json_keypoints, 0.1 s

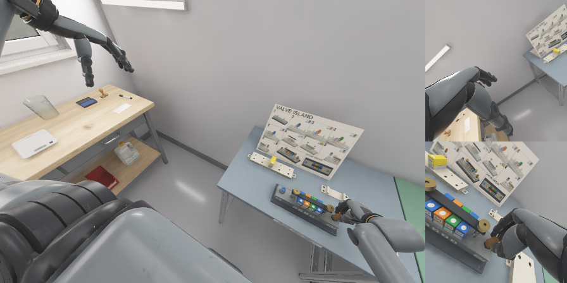R 536 -324 82, 0 0 -100, 100 -1 0, 10, tips 12 33 122, 25 60 124, 6 60 125, -14 43 56. L 330 510 552, 0 0 -100, -100 0 0, 96, tips 17 13 122, 29 -106 123, 6 -107 125, -18 -107 121. Base. Camera 119 42 720, 58 35 -74, 51 -86 0
{"right": {"points": [535.0, -324.4, 202.4, 520.4, -323.8, 82.3, 550.9, -324.1, 82.4], "thumb": [11.6, 33.1, 122.1], "index": [24.7, 59.8, 124.4], "middle": [5.6, 60.4, 124.7], "ring": [-13.5, 42.5, 56.5]}, "left": {"points": [329.9, 510.3, 672.0, 271.9, 510.2, 552.1, 387.9, 510.2, 552.0], "thumb": [16.9, 12.7, 121.9], "index": [29.1, -106.0, 123.5], "middle": [5.6, -106.9, 124.6], "ring": [-18.0, -107.0, 121.0]}, "base": [0.0, 0.0, 0.000]}

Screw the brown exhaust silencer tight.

{"right": {"points": [534.7, -327.2, 201.3, 524.6, -326.9, 81.3, 544.6, -327.4, 81.3], "thumb": [11.0, 33.1, 122.2], "index": [24.7, 58.8, 124.4], "middle": [5.6, 59.3, 124.7], "ring": [-13.4, 42.6, 56.4]}, "left": {"points": [329.5, 508.9, 672.7, 271.5, 508.8, 552.7, 387.5, 508.8, 552.7]}}
